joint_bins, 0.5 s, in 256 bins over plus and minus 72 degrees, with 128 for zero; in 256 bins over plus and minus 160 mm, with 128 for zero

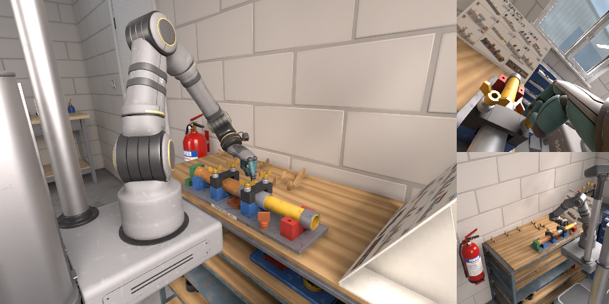R joints -52 18 -32 127 -36 73 147, 342 -34 134, 0 -28 -96, -26 -93 27, 0, tips 18 36 68, 16 34 102, 5 37 63. Torso joints 575. Base. Camera -129 -468 411, 63 72 -28, 74 -67 -4

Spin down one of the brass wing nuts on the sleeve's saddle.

136 138 126 107 130 132 113 0 128 128 128 129 126 127 128 128 128 128 128 128 128
